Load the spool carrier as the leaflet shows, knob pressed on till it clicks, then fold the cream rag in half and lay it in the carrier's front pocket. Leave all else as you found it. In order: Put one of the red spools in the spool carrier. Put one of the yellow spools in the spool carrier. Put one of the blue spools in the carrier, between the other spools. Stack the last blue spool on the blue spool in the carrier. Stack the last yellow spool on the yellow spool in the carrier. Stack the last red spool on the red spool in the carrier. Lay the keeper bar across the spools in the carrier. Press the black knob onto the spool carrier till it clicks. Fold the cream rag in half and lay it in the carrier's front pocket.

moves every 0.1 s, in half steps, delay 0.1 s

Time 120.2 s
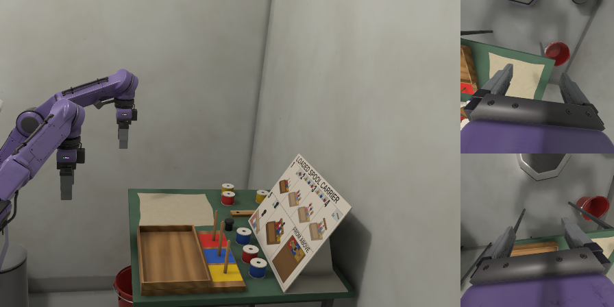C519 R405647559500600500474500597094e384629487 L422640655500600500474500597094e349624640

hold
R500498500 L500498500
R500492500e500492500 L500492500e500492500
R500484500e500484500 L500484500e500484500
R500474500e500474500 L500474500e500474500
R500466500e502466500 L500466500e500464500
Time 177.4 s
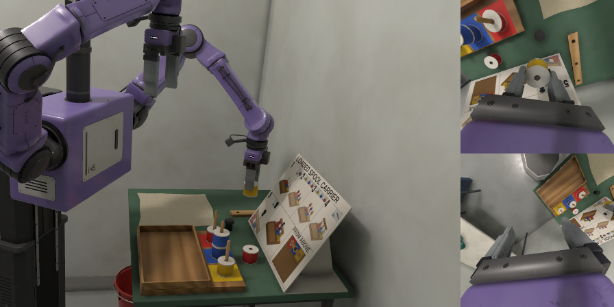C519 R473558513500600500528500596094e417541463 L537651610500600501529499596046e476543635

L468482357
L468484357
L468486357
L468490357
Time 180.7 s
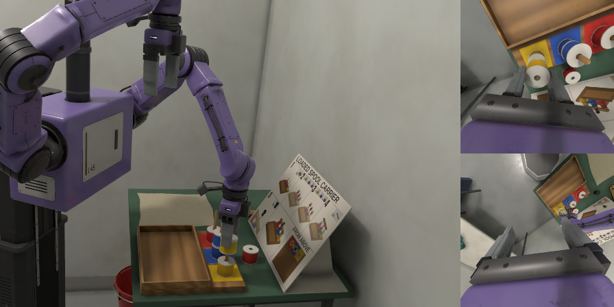C519 R473558513500600500528500596094e417541462 L521666542500600500529500596046e481553589

L500540500
L500524500498500500519
hold
L500502500
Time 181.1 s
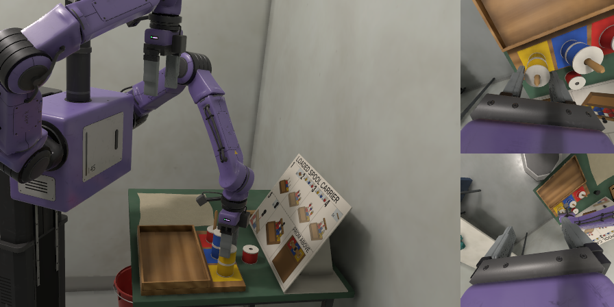C519 R473558513500600500528500596094e417541463 L521672542500600500529500596064e483557587

L500498500500500500500
hold
hold
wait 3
L500476500
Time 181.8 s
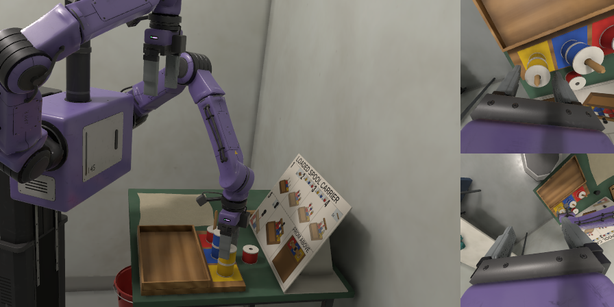C519 R473558513500600500528500596094e417541462 L521672542500600500529500596065e483557587

L500452502
L500428504
L505420512
L517426528
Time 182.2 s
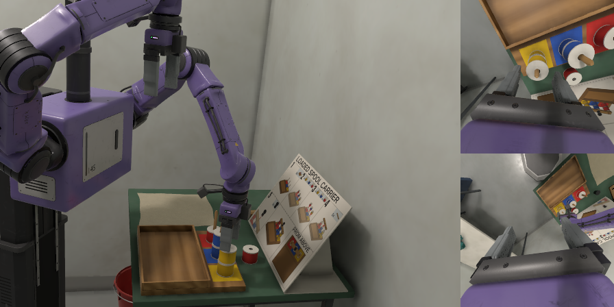C519 R473558513500600500528500596094e417541463 L522665543500600500529500596065e481553589

L531442549
L545470570
L557498587
L562534594e541518552
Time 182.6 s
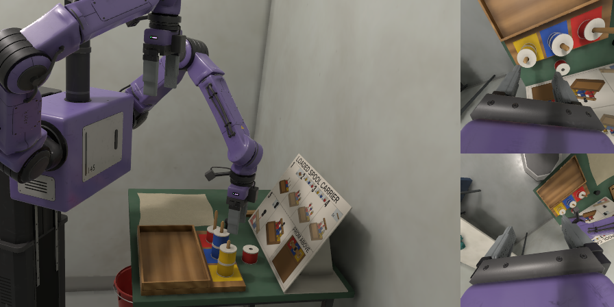C519 R473558513500600500528500596094e417541462 L527656550500600500529500596065e480548596

L562564594e551536543
L555590583e557550530
L545602570e554558517
L531598549e547558505
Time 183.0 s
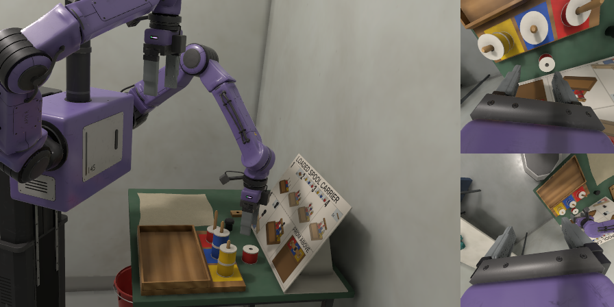C519 R473558513500600500528500596094e417541462 L536666565500600499529501596065e487553603

L519582530e536550498
L510552515
L503526506
hold
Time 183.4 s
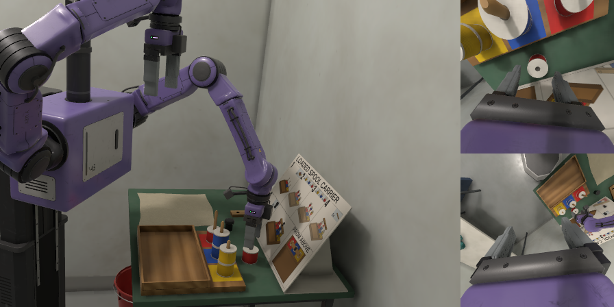C519 R473558513500600500528500596094e417541462 L540678570499600500529500596065e494561604

hold
hold
L500500500
L500510500
L500526500
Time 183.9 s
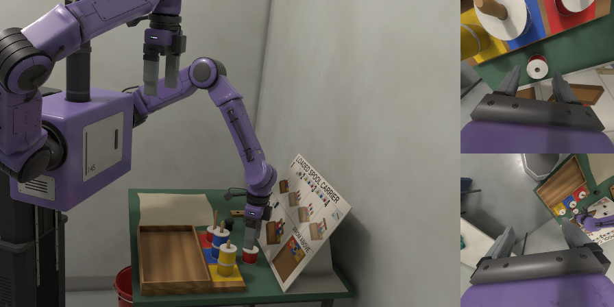C519 R473558513500600500528500596094e417541462 L539679570500600500529500596065e494562604

L500540500502500500500
L500544500
L500538500
L500526500
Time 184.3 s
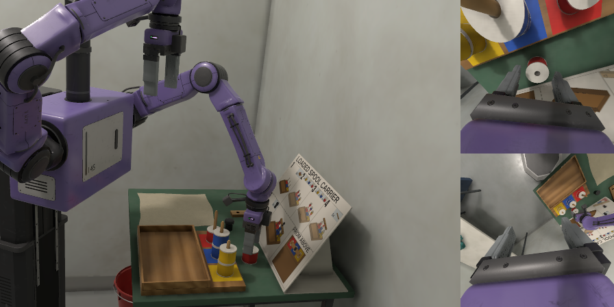C519 R473558513500600500528500596094e417541462 L540684570500600500529500596065e496565602

L500516500
hold
hold
hold
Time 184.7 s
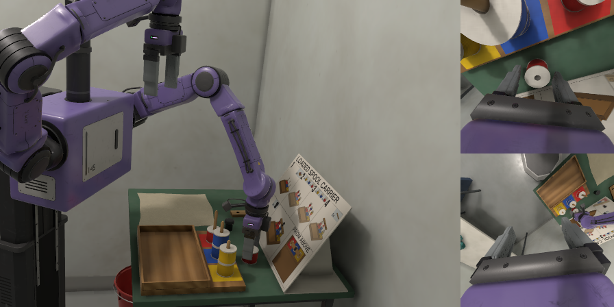C519 R473558513500600500528500596094e417541462 L540687570500600501529499596065e497567601

L500500500500500500470
hold
hold
hold
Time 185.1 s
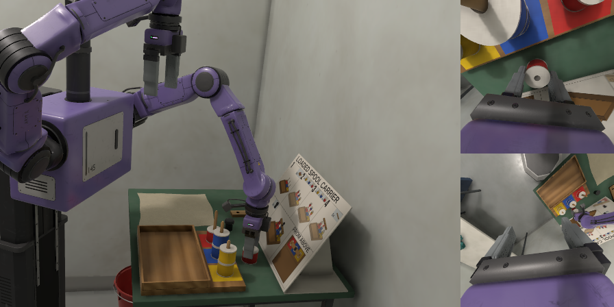C519 R473558513500600500528500596094e417541462 L540688570500600501529499596047e497567601

L498486500
L496464502
L489434507
L477408512
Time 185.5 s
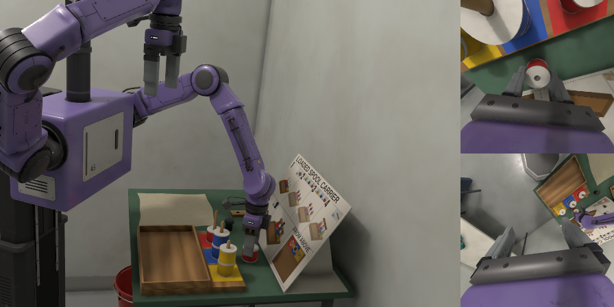C519 R473558513500600500528500596094e417541462 L539686570500600501529499596047e496566601

L464388520
L454380525
L443382530
L433388535e419414558
